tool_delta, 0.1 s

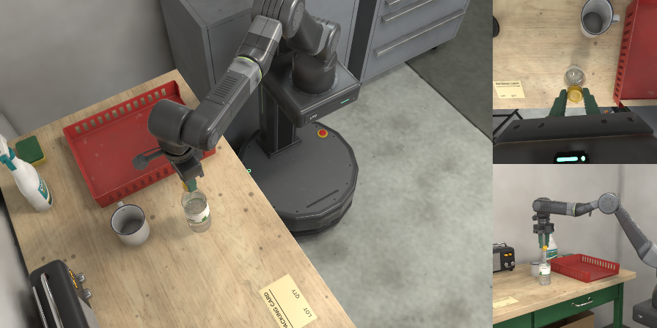R -183 962 595, 0 100 0, -55 0 84, 31. Camera 2083, -4 83 55, 100 5 0

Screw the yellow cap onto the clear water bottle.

R500500503500500500490
